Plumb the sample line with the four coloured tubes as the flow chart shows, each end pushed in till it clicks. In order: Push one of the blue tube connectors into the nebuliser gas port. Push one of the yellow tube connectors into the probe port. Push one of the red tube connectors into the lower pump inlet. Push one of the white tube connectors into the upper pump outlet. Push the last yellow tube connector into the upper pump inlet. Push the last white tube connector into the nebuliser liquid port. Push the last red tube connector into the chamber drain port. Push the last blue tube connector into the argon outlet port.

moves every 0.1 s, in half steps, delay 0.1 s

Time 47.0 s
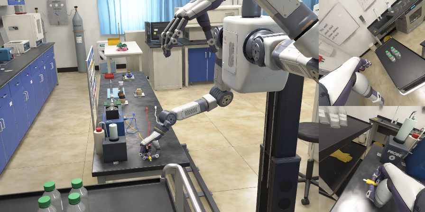C519 R482683591505594465401500486001t518535605i519557607m506543571r490540564l479539557e576622649 L517530446500600500599500512096t515512623i521394624m504394625r487393622l472396602e595538423

R500498500t500503500i499496499m500500497r500500497l501501498
R500488500500510500500t500503499m500500497r500500497l500500498
R500478500500524500500m500500497r500500497l500500498
R500472500500544500500m500500497l500500498
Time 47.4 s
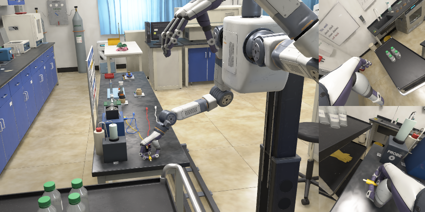C519 R482682591504594465401500490001t518534606i518557608m506543567r490540560l479540554e579623646 L517530446500600500599500512096t515512623i521394624m504394625r487393622l472396602e595538423

R501472502500556500500e557516415
R501474504500564500500t500505498i501495497m500501498r499501498l500501499e546512424
R498472507501566502500t501506497i502494496l500501499e529506441
R496476508501566502500t501507497i502493496m500501498r500501499e516506448
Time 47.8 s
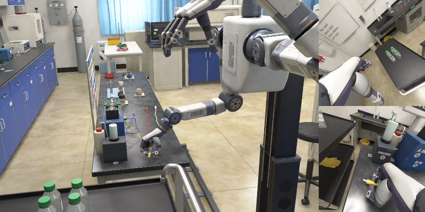C519 R482677592493593465402500520001t518534606i518557608m506544564r490540558l479540552e586625635 L517530446500600500599500512096t515512623i521394624m504394625r487393622l472396602e595538423

R492476509500566500500t501508496i501492495r500502499l500501499e499506456
R490480510500566500500i501491495e482506466
R488482511500568500500t501509496e467506475
R487488512502566499500t501510496i502490495r500501499e455506483
